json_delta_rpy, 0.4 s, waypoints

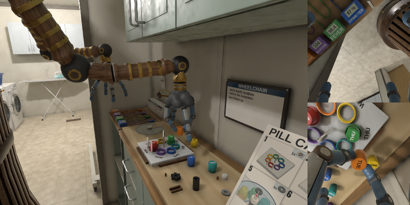R 691 -210 122, 1 0 -100, 97 -26 1, 25, tips 0 -22 178, 121 0 175, 0 23 178, -121 0 176. L 483 293 200, 0 0 -100, 0 -100 0, 195, tips 0 110 179, 110 0 179, 0 -110 179, -110 0 179. Base. Camera 242 -894 457, 41 88 -25, 90 -43 -3

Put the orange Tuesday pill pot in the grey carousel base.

{"right": {"position": {"x": -86.8, "y": 45.3, "z": -5.2}, "rotation": {"roll": 0.3, "pitch": 0.5, "yaw": 3.9}, "grip": 0.05, "thumb": {"thumb_x": 0.0, "thumb_y": 7.2, "thumb_z": -3.7}, "index": {"index_x": -0.2, "index_y": 0.0, "index_z": 0.1}, "middle": {"middle_x": 0.0, "middle_y": -11.5, "middle_z": -5.6}, "ring": {"ring_x": 0.2, "ring_y": 0.0, "ring_z": 0.1}}, "left": {"position": {"x": -0.4, "y": -0.3, "z": 0.3}, "rotation": {"roll": 0.1, "pitch": -0.1, "yaw": 0.0}}, "base": {"forward": -0.1, "left": -0.1, "turn_left": 0.0}}
